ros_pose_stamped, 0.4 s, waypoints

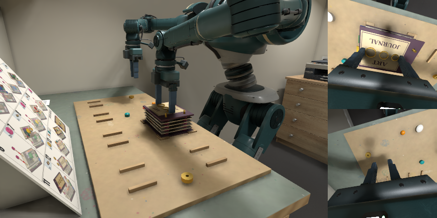R 367 -258 943, 1 0 -100, 0 100 0, 30. L 368 60 886, 2 0 -100, 1 100 0, 93. Base. Camera 664 649 1097, -42 -85 -32, -90 45 -1
right_pose: {position: {x: 0.3666, y: -0.2579, z: 0.9432}, orientation: {x: 0.000, y: 1.000, z: -0.002, w: 0.003}}
right_gripper: {position: 0.0302}
left_pose: {position: {x: 0.3680, y: 0.0601, z: 0.8858}, orientation: {x: 0.004, y: 1.000, z: -0.001, w: 0.009}}
left_gripper: {position: 0.0927}
base: {forward: 0.0000, left: 0.0000, turn_left: 0.000}

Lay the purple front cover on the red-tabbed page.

right_pose: {position: {x: 0.3666, y: -0.2579, z: 0.9431}, orientation: {x: 0.000, y: 1.000, z: -0.002, w: 0.003}}
left_pose: {position: {x: 0.3680, y: 0.0602, z: 0.8849}, orientation: {x: 0.004, y: 1.000, z: 0.000, w: 0.009}}
left_gripper: {position: 0.1097}
base: {forward: -0.0002, left: -0.0001, turn_left: 0.000}
